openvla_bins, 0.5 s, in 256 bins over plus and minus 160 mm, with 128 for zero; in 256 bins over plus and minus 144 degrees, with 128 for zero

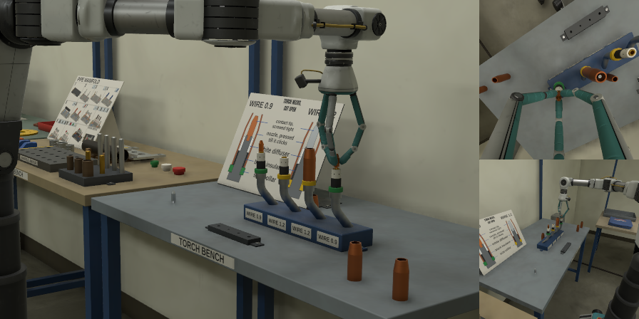R 210 -1 1720, -1 99 17, 42 -15 89, 8, tips 0 -11 199, 8 5 200, -10 5 199. Base. Camera 482, 1 -99 -17

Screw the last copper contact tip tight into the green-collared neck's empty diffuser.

128 129 128 128 90 121 23 128 124 128 131 129 128 126 129 128 128 128 128
